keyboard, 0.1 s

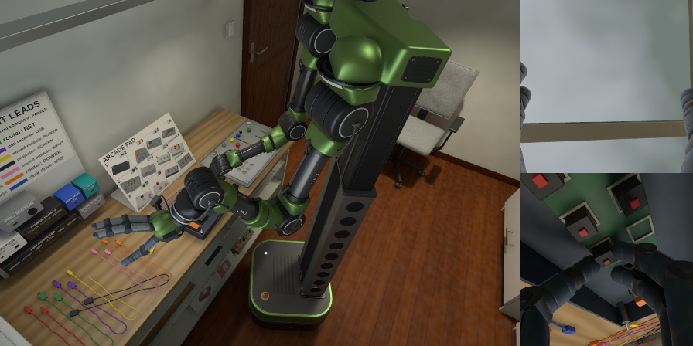R -178 1146 909, -15 91 -38, 66 -20 -73, 9, tips 0 -14 145, 12 13 147, -12 11 146. L -279 620 353, -88 13 -45, 11 99 6, 126, tips 0 75 145, 12 -74 147, -12 -74 147. Base. Camera 1184, 5 72 70, 100 -7 0

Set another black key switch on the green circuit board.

R> thumb 0 -2 0 index 0 2 2
